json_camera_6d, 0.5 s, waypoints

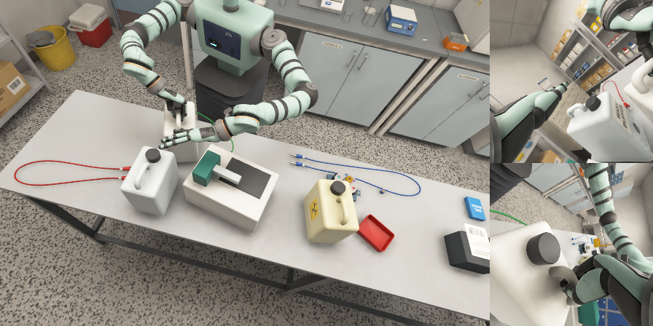R -228 -149 846, -4 84 54, 99 -3 13, 0, tips 14 38 102, 21 42 105, 5 36 102. L -170 -39 743, -53 55 65, 79 3 62, 25, tips 47 -87 62, 23 -121 81, 4 -129 86. Base. Camera 853, 11 -52 -85
{"right": {"position": [-0.228, -0.149, 0.846], "rotation": [-0.131, -0.539, 0.832, 0.991, -0.035, 0.133], "gripper": 0.000, "thumb": [0.014, 0.038, 0.102], "index": [0.021, 0.042, 0.105], "middle": [0.005, 0.036, 0.102]}, "left": {"position": [-0.170, -0.039, 0.743], "rotation": [-0.317, -0.834, 0.451, 0.786, 0.034, 0.617], "gripper": 0.025, "thumb": [0.047, -0.087, 0.062], "index": [0.023, -0.121, 0.081], "middle": [0.004, -0.129, 0.086]}, "base": [0.000, 0.000, 0.000]}

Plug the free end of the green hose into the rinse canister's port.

{"right": {"position": [-0.227, -0.145, 0.847], "rotation": [-0.135, -0.525, 0.840, 0.990, -0.030, 0.140], "gripper": 0.000, "thumb": [0.014, 0.043, 0.100], "index": [0.020, 0.039, 0.104], "middle": [0.004, 0.035, 0.101]}, "left": {"position": [-0.170, -0.041, 0.743], "rotation": [-0.317, -0.834, 0.452, 0.786, 0.035, 0.617], "gripper": 0.025, "thumb": [0.046, -0.087, 0.062], "index": [0.023, -0.121, 0.081], "middle": [0.003, -0.129, 0.085]}, "base": [0.000, 0.000, 0.000]}
